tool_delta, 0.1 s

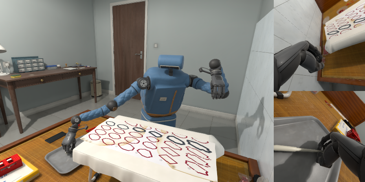R -459 719 903, 0 100 0, -30 0 -95, 0, tips 16 35 107, 24 53 109, 6 44 63, -13 42 57. L 499 298 920, 0 100 0, 9 0 100, 15, tips 17 -31 123, 25 -62 124, 6 -63 124, -14 -63 121. Camera 732, 0 28 96, 100 -1 0

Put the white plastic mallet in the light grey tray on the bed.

R499500503500500500501t502507497i499494497m500500501r500500500 L500500500500500500501t500500500i500500500m500499500r500499500
